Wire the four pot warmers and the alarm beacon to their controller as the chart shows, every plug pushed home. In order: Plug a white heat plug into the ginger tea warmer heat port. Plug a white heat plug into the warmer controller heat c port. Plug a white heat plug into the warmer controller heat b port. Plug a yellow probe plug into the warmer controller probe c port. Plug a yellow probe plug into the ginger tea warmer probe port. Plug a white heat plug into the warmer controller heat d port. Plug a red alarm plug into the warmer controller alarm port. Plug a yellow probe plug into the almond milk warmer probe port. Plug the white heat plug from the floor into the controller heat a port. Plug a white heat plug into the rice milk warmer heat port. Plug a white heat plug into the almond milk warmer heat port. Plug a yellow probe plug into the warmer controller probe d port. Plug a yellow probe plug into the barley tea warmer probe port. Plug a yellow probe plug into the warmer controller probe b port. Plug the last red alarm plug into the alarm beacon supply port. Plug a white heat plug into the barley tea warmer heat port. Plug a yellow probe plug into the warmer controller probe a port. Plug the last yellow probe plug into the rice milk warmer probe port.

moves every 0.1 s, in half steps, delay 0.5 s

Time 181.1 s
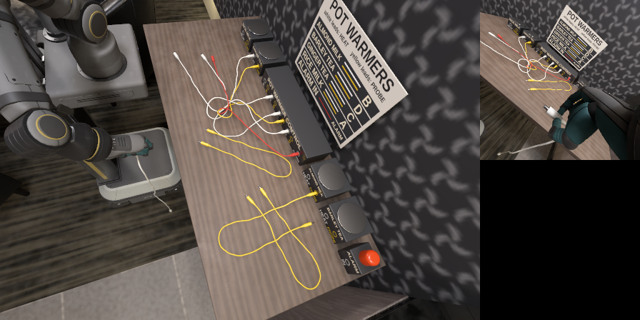C564 R459633311496599510595501530001t515529590i516547592m506538552e403563362

hold
hold
hold
hold
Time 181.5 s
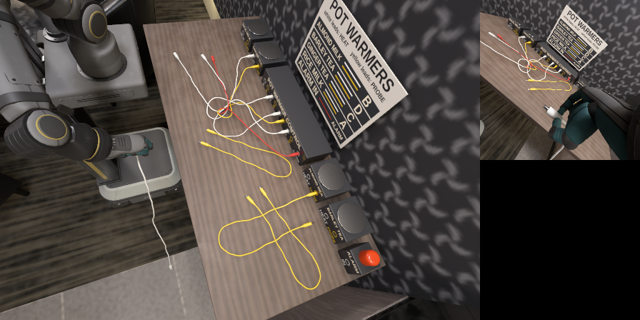C564 R459633311496599510595501530001t515529590i516547592m506538552e403563362

hold
R502490501501502498500
R504476501501504496500
R503454503503508491500
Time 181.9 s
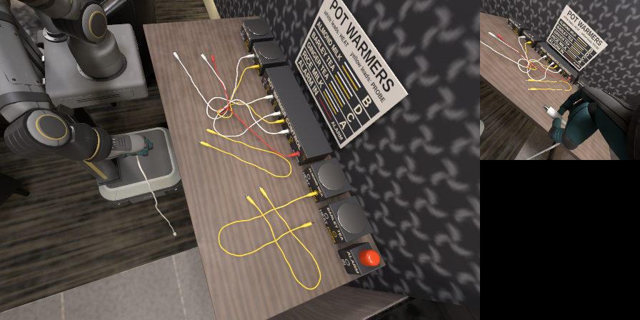C564 R459633311496599510595501530001t515529590i516547592m506538552e403563362

R503434503503510486500
R502408505505516480500
R501386509507518475500
R500368513507522468500
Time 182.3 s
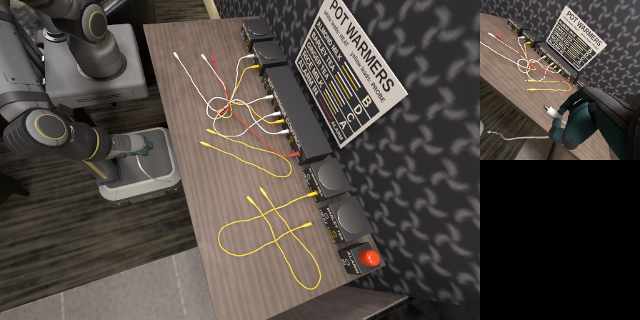C564 R459630311498599510596499529001t515529590i516547592m506538552e403562363

R499358515507524462500
R499352516506526458500
R498350518505526455500
R496350518501526454500
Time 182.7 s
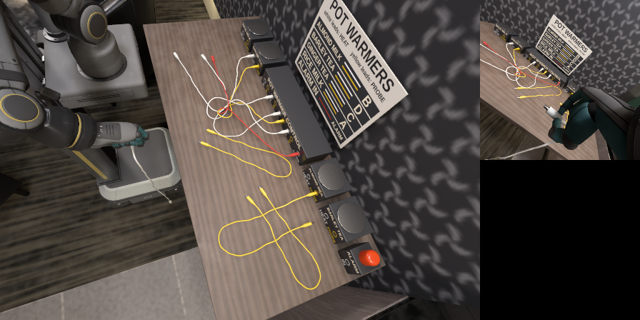C564 R459612312513598513597485519001t515529590i516547592m506538552e403559369

R495350520499526453500
R497352520497524453500
R497352522497524453500
R495352521495524452500e528496554
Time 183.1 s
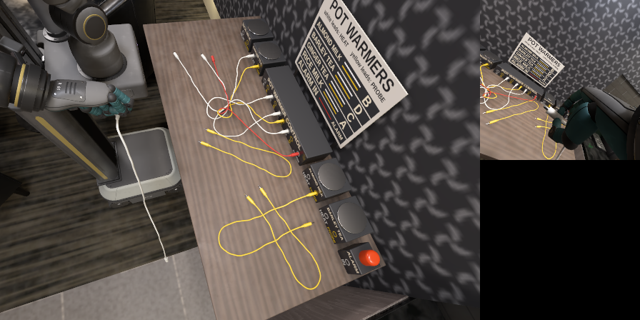C564 R460584315540591511591460502001t515529590i516547592m506538552e405553382

R495352521493526453500
R497350520489526452500
R497352520488526454500
R498352518487526453500
